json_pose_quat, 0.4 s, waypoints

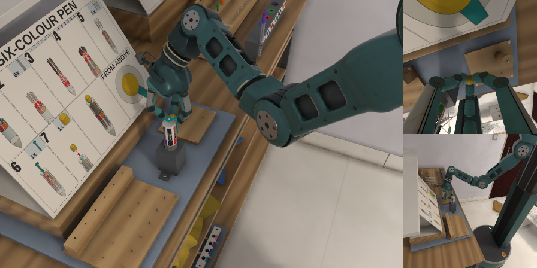R 528 -167 88, 0 0 -100, -69 -72 0, 12, tips 0 -14 152, 12 7 152, -12 7 152. Base. Camera 146 419 760, 32 -61 -73, -89 -46 0
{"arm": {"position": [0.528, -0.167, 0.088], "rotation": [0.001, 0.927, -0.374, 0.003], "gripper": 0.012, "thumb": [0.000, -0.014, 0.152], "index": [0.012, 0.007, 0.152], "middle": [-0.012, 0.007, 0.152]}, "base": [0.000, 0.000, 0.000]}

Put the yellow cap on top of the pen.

{"arm": {"position": [0.486, -0.127, 0.163], "rotation": [0.000, 0.891, -0.455, -0.003], "gripper": 0.000, "thumb": [0.000, -0.010, 0.150], "index": [0.006, 0.004, 0.148], "middle": [-0.006, 0.004, 0.149]}}
